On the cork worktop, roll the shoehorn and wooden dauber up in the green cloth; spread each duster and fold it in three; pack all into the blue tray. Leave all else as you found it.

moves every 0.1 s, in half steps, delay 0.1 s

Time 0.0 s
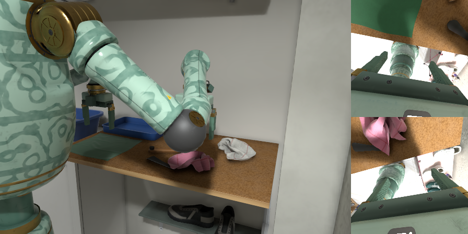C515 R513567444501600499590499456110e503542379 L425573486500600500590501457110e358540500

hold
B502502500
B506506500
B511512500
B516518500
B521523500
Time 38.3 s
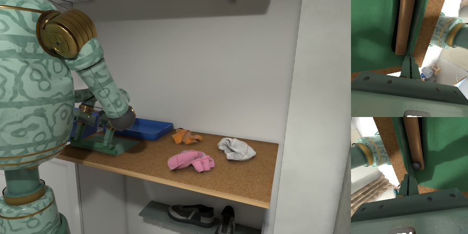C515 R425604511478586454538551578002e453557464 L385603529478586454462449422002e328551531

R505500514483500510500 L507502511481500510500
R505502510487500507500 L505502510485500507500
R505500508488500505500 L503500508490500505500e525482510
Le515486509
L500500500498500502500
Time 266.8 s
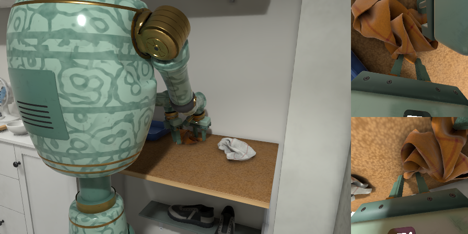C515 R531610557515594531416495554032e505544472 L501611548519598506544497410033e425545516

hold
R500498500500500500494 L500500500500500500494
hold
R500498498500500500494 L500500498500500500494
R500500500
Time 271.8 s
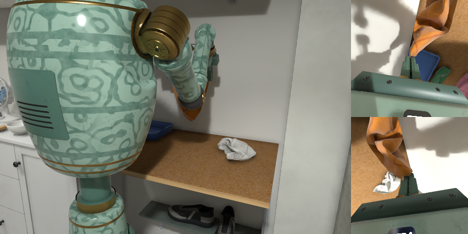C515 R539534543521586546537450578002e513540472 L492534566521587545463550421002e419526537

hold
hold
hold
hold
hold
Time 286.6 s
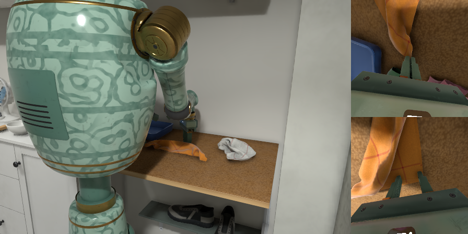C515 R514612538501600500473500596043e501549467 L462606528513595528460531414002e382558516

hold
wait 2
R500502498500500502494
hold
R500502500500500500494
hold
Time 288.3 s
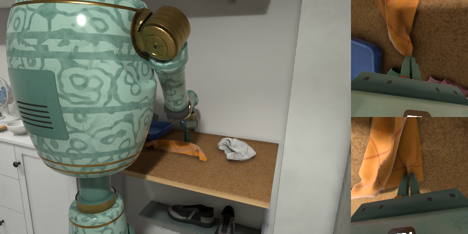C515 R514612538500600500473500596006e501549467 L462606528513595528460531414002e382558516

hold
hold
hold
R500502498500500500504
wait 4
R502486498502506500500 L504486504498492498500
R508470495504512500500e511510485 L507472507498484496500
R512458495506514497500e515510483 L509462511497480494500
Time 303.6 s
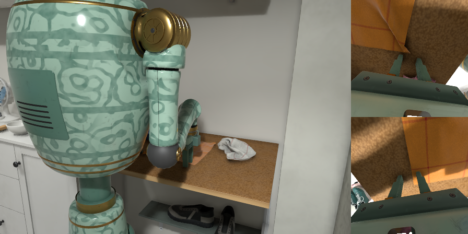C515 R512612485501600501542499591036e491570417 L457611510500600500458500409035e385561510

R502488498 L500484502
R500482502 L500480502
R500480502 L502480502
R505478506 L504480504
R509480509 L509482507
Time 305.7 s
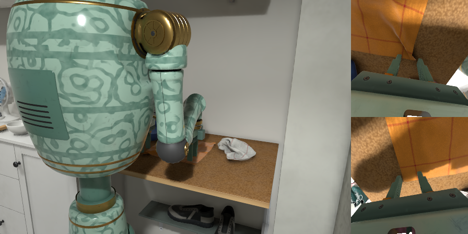C515 R517608492500600500542500591042e496569425 L465608512500600500458500409042e394560511

R500514500 L502512498
R502512500 L502510500
R500508500 L500508500
hold
hold
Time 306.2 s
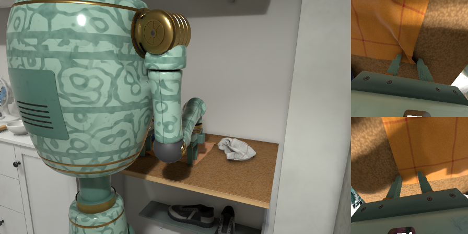C515 R517612492500600500542500591042e494569425 L466611512500600500458500409042e394561510

hold
L500502500
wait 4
R500502500500500500494 L500502500500500500494
hold
L500502500500500500494
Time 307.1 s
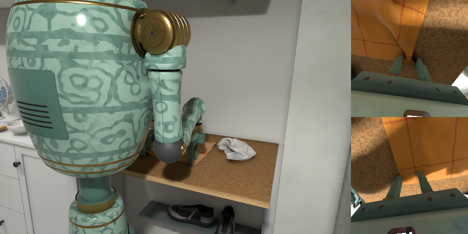C515 R517612492500600500542500591036e494569425 L466611512500600500458500409036e394561510

R500502500502500500494
L500502500500500500494
R500502500500500500494
L500502500498500500494
R500502500500500500494
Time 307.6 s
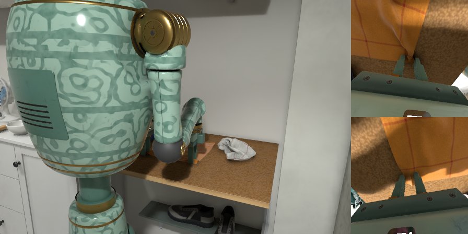C515 R517612492500600500543500590024e494569425 L466611512500600500458501409019e394561510

L500502500500500500494
R500502500500500500494
L498502498500500500496
R500502500500500500496
L500502498500500500497
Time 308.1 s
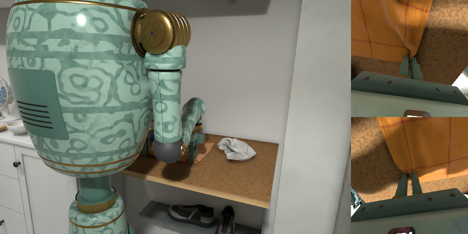C515 R517612492500600500543500590007e494569425 L466611512501600500458501409008e394561510

R500502500500500500497
L500502498498500502497
hold
L500502500500500500500
R500502498500500500497 L500502500500500500504
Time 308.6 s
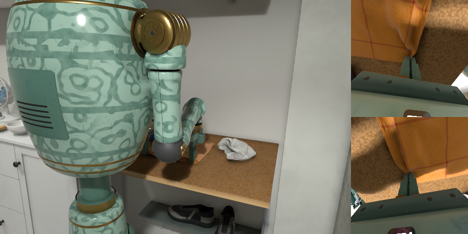C515 R517612492500600500543500590003e494569425 L466611512500600500458500409003e394561510

hold
hold
R500502500500498500504
hold
hold
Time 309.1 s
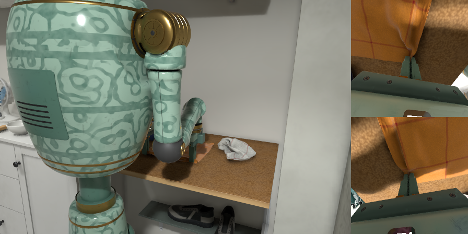C515 R517612492500600500542500591002e494569425 L466611512500600500458500409003e394561510

R502492504 L500492504502498498500
R505480510502498500500 L503480510
R507470515506496497500 L505470516504496498500
R508466517506496497500 L508464519506496497500
R508464517506496497500 L508464519506498497500
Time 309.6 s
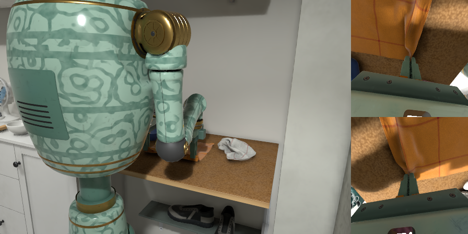C515 R518607495501600503541497591002e496569426 L467607515502600503460503409003e394560511

R510464521506498497500 L508464521504498498500
R512464523506498497500 L508464525506498497500
R512462527506500497500e530492522 L511464529506500497500
R513462531506500497500 L513462533506500497500
R515462535508500497500 L513462533508500497500
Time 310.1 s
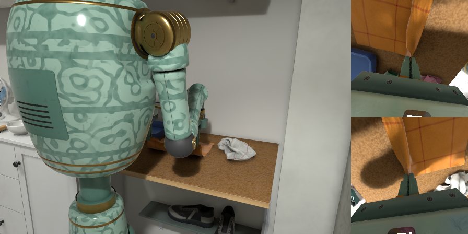C515 R521597501504600508539491592002e502567430 L469597522504600508461509408003e396557515

R517462535508500497500 L513462535508500497500e515488513
R515462535508500497500 L513462537508500497500
R515462535508500495500 L515462537508500497500
R515464535508500495500 L515464537508500495500
R517462537508500495500 L515462537508500495500
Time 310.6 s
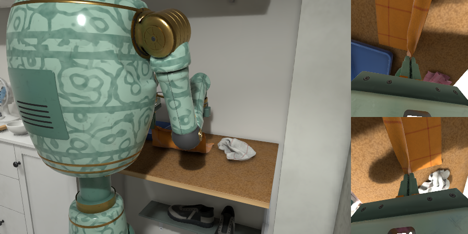C515 R525587511507599515539484591002e507564438 L473587532507599514461516409003e400553520

R517460537508500497500 L515462537508498497500
R517462537508500497500 L517464537508498497500
R517468539508500495500e511484533 L517468539508500495500
R515482539506500495500 L515480539
R515494539506500497500 L515494539506500497500
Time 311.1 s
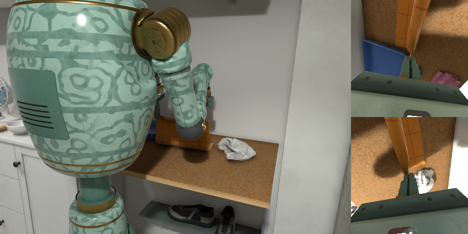C515 R530578521510597521538477590002e511560447 L478578542510597521462523410003e404548525

R517510539506500497500 L517510539506500497500
R517522539 L517524539506500497500
R517532537504500498500 L517532537
R517536537504500498500 L515536537504500498500
R515536533506502497500 L515536533504500498500
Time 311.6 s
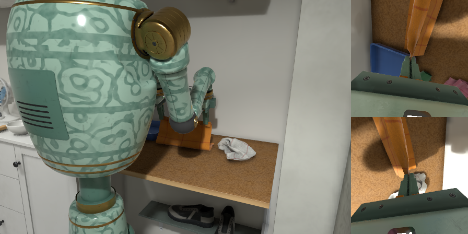C515 R535583532511596524538474589002e505557456 L483583553511596524462526411003e407546527

R513534531 L513536529504500498500
R513534529504500498500 L513536529504500498500
R513534529e501490514 L513536529
R512534525504500498500e503490512 L512534525504500498500
R512532521 L512530523
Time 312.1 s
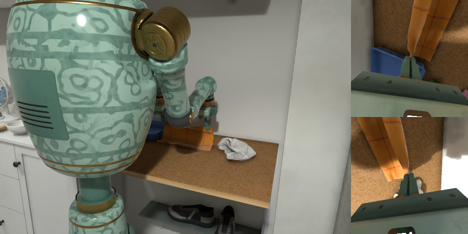C515 R539593540512596526537471588002e502554461 L486593561512596526463529412003e410545527

R510526519504500498500 L508526519
R507520513 L505520514502500498500
R503510508
R500502502
L500500500
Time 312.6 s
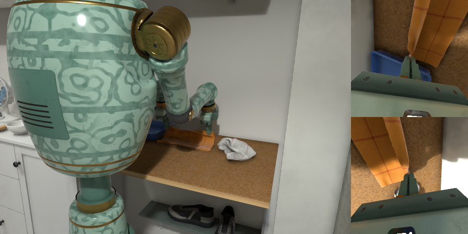C515 R540598544513595528537469588002e502552464 L488598565513595528463531412003e412544527

L500500500
hold
hold
hold
Re514502495
Re525504490
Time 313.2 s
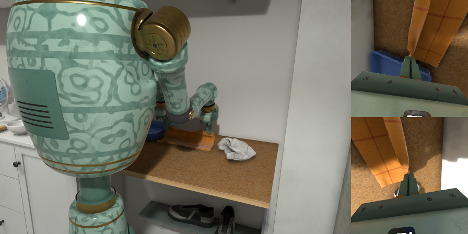C515 R540598544513595528537469588002e502552464 L488598565513595528463531412003e412544527

Re523504490 L500500498
R498502496504500500500 L497504494502500498500
R495508490506500497500 L495508490506500497500
R495512486508500497500 L495512488508500497500
R495514484508500497500 L495514486508500497500
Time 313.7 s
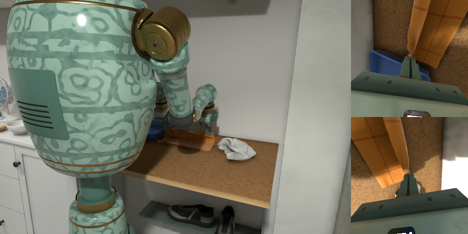C515 R540600543514594531537466587002e505554460 L487599564514594530463534413003e411545526

R495516484508500495500 L493514487508500495500
R493516485508500495500 L491514487510500495500
R493514485508500495500 L491514485510500495500
R492512483510500495500 L492514483508500495500
R492514481510500495500 L492512483508500497500
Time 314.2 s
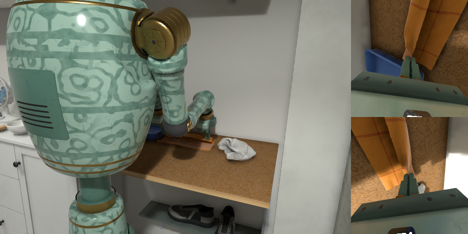C515 R538604539518591537535459584002e500559453 L486603560518591538465542416003e406549524

R492514481508502495500 L492514481508500497500
R492512481508502497500 L492512481508500495500
R492512481508500497500e491514469 L492512483508500495500
R493510485506500497500e501512470 L493510487508500497500
R495508488504500498500e506510475 L495508488
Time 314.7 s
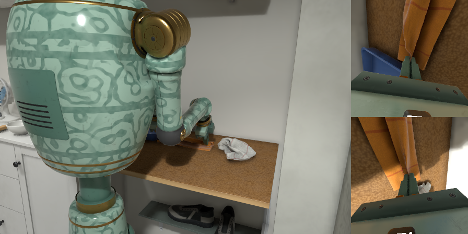C515 R536607534521587544534451580002e495564445 L484607555521587544466549419003e401553521

L497504494502500500500
R500500498 L500500498
hold
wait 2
R498496496494500503516 L498496498494500503515
R497494494487500507500 L498494496486500505500
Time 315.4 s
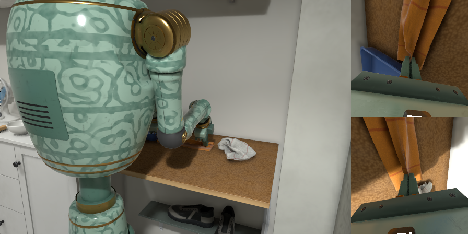C515 R536608533521587545534450580002e496565442 L483608554521587545466550420003e400554520

R498492496483500508500 L497492494483500508500
R498494496485500507500 L497494494485500507500
R498496496490500505500 L498494496490500505500
hold
hold
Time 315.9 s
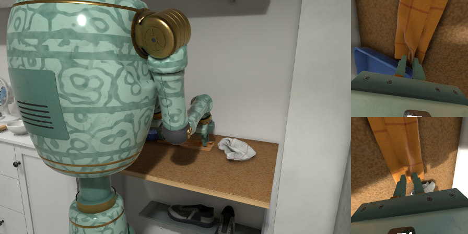C515 R535607532516593534536462585018e500563446 L483606553516593534464538415018e403552521

R500498500 L500500500
hold
hold
hold
R498490496496500502527 L498490496496500502527
R497480494490500505500 L497480494490500505500
